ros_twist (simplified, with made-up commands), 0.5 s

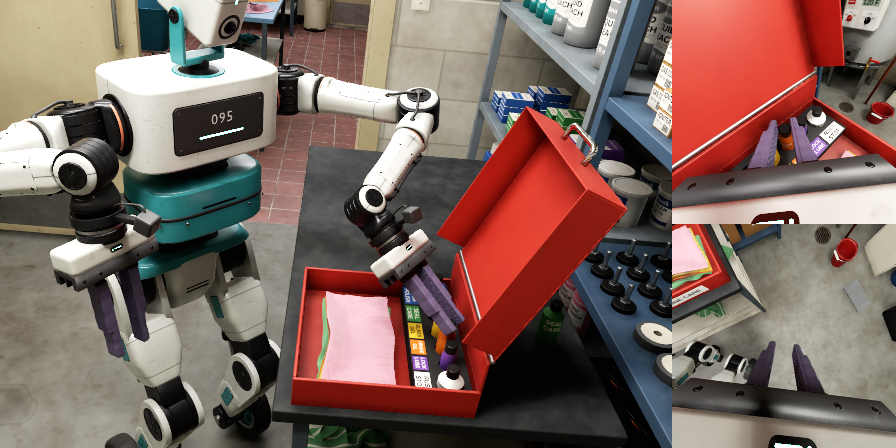R 434 -351 177, 17 3 -98, 21 -98 0, 32. L 649 143 101, 78 15 -60, 19 -98 0, 24. Base. Camera 1078 -620 780, -60 62 -51, 68 73 9

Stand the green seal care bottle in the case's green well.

right_twist: {linear: {x: 0.000, y: 0.000, z: 0.000}, angular: {x: 0.00, y: 0.00, z: 0.00}}
right_gripper: {position: 0.032}
left_twist: {linear: {x: -0.001, y: 0.000, z: -0.001}, angular: {x: 0.00, y: 0.00, z: 0.00}}
left_gripper: {position: 0.031}
cmd_vel: {linear: {x: 0.000, y: 0.000}, angular: {z: 0.000}}
